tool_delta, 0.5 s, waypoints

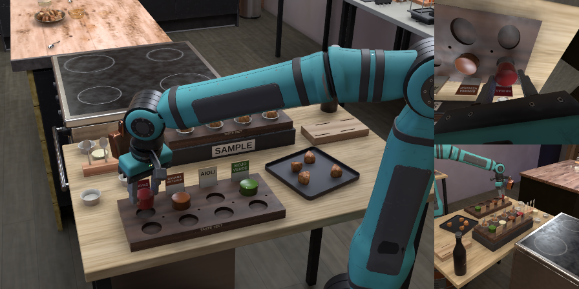R -171 697 993, -13 98 16, -78 0 -63, 47. Camera 1587, 0 50 87, 100 0 0

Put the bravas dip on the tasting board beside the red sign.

R506500524500500500497
